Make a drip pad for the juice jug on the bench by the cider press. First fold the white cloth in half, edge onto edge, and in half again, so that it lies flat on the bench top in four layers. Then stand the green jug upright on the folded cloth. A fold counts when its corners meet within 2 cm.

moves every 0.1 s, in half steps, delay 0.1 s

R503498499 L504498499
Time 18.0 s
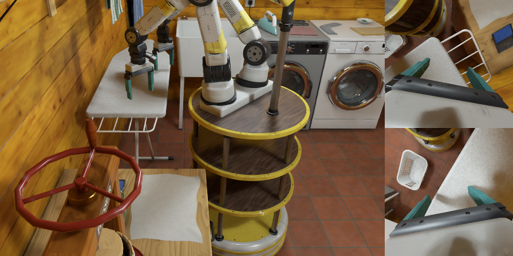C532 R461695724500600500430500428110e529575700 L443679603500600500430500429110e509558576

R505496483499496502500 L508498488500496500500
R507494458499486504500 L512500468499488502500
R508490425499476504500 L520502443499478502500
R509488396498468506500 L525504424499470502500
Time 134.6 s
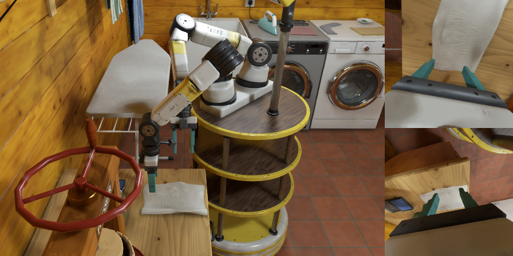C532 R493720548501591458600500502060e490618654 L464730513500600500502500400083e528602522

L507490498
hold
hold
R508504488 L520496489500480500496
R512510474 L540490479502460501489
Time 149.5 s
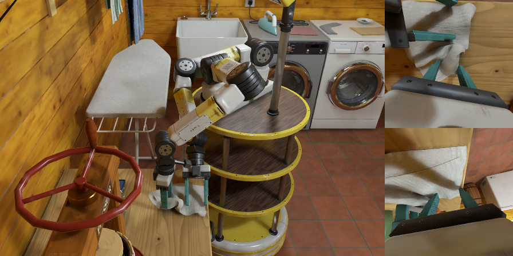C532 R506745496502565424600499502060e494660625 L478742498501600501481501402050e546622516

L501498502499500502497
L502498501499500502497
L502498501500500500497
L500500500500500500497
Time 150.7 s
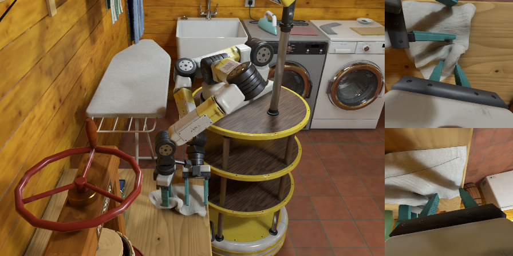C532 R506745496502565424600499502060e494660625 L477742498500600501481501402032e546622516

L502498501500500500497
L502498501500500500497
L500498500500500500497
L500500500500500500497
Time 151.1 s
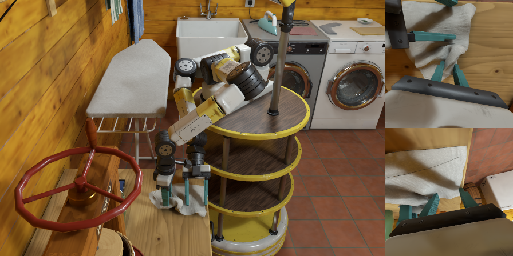C532 R506745496502565424600499502060e494660625 L478742498500600501481501402028e546622516

L502500501500500500497
L502498501500500500497
L502498501499500502497
L502498501499500502497
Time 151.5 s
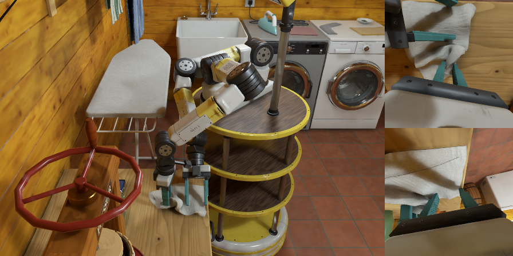C532 R506745496502565424600499502060e494660625 L477742497500600501481501402020e546622516

L501498502500500500497
L499498502500500500497
L502500501500500500497
L502500501500500500497
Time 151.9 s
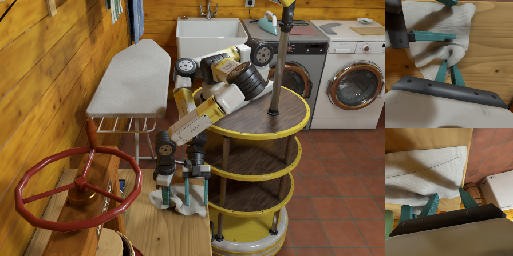C532 R506745496502565424600499502060e494660625 L477742498500600501481501402014e546622516

L502498501500500500497
L502498501500500500497
L502498501500500500497
hold
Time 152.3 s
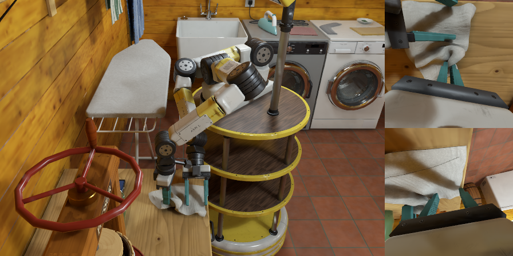C532 R506745496502565424600499502060e494660625 L478742498500600501481501402007e546622516

L500498500500500500497
hold
L501500502
hold
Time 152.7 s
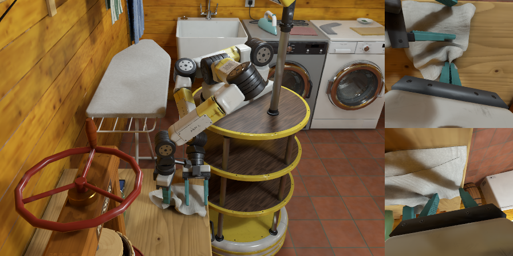C532 R506745496502565424600499502060e494660625 L477742497500600501481501402003e546622516

L502500501
L502500501500500500506
hold
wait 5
Le511520497
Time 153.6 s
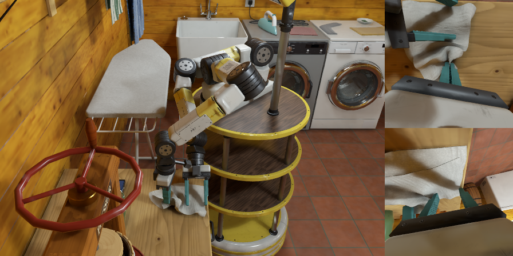C532 R506745496502565424600499502060e494660625 L477742498500600501481501402003e546622516

Le527542494
Le535556494
Le535562496
Le532566497
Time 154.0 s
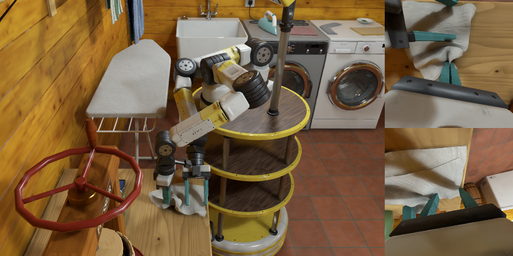C532 R506745496502565424600499502060e494660625 L477742498500600501481501402003e553632515

Le528568498
L498498499e521564500
L488494492498494499500e501540498
L478488485500488500500
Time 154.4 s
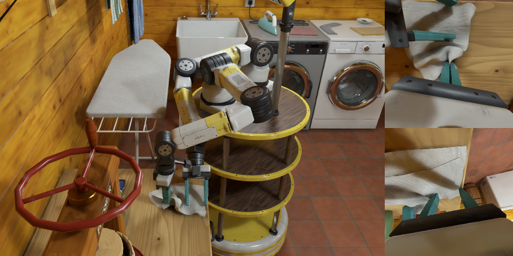C532 R506745496502565424600499502060e494660625 L477742497500600501482501402003e558643515

L470486480500488500500
L470488480500488500500
L472494483498486499500
L474498484498486501500
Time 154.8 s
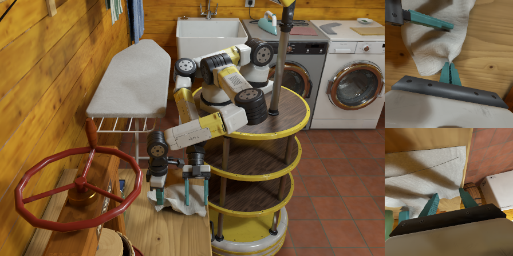C532 R506745496502565424600499502060e494660625 L471739493501600501491501400003e553644513

L475502486499488502500
L479504487500488500500
L487502494
hold
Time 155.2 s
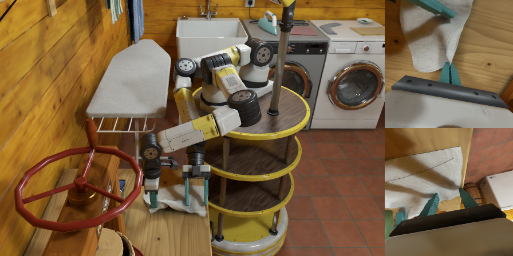C532 R506745496502565424600499502060e494660625 L465740490501600501501501400003e546645512

L502498501499500502500
hold
hold
hold
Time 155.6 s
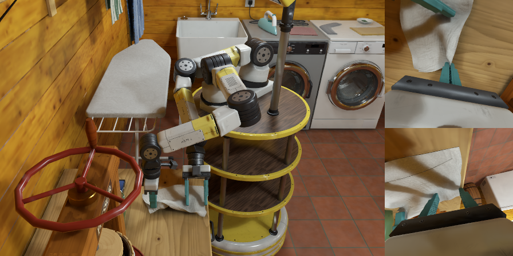C532 R506745496502565424600499502060e494660625 L465740490500600500501500400003e546645512

R500486515504500501500 L500498500500500500490
R500466527506500502500
R501456538510500501500
R500460548515500500500
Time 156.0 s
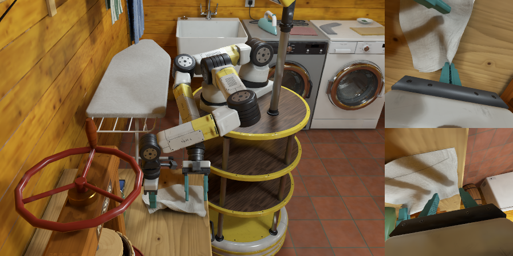C532 R506739501501568427600500502060e492652627 L465740490500600501501501400003e546645512

R500464563519500500500
R497470577523500499500 L502500501
R498470581527500500500 L502504492
R499472579527500500500 L501510484e486500498
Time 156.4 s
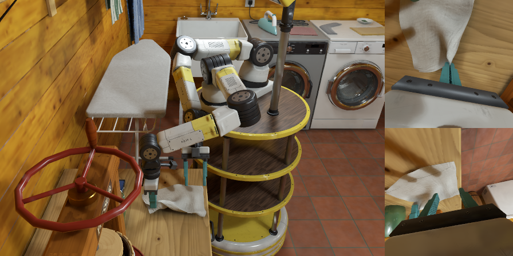C532 R505732516501579439600500501060e493629629 L465741489500600501501501400003e546646512

R500476569523498501500 L498514479498498499500e480496496
R499480556518498501500 L498512479498498499528e480496496
R500488534 L500508487e488498498
R503496511504500499500
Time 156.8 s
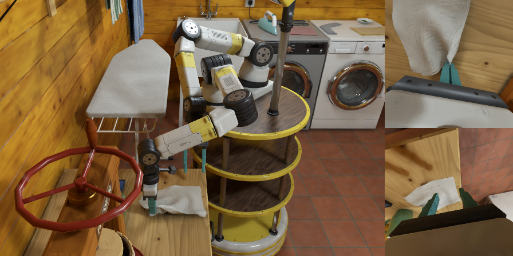C532 R504728528501586449600500502060e495617632 L464743485500600500502500400006e543644511

hold
hold
L502498501
L502498501500500500515
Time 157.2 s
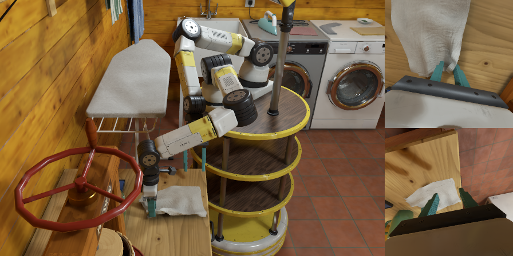C532 R504728528501587450600500502060e495617632 L465743485501600500502500400031e543644511

hold
L502498501500500500510
L502494501e498492499
L502488501499500502505e494478500
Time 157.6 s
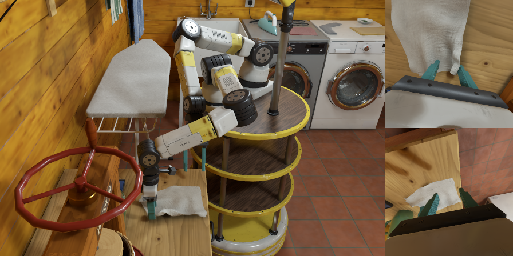C532 R504728528501587450600500502060e495617632 L465743485501600500502500400056e543644511

L502476501e491464501
L502466501500500500500e489452503
L506460506e492442506
L512454516e499438510
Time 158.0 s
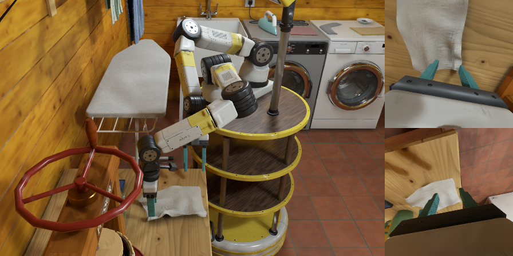C532 R504728528501587450600500502060e495617632 L465737486500600500502500400061e541633512

L515454526e509446511
L514458536
L509466547
L507474552
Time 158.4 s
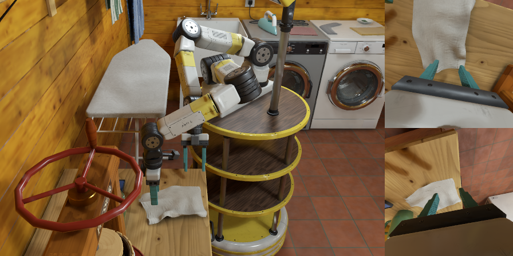C532 R504728528501587450600500502060e495617632 L468728493500600500502500400061e544622515

L506480550
L506484542
L503490524
L501496509
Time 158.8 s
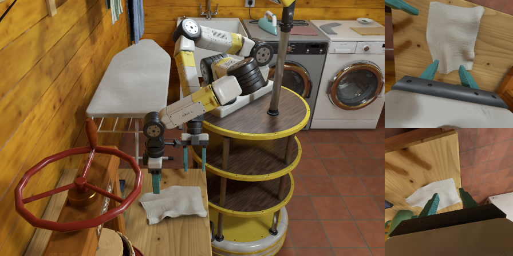C532 R504728528501587450600500502060e495617632 L468725501500600500502500400061e546618517

hold
hold
L486516506500490500481
L472534510500480500461
L465542512500478500500
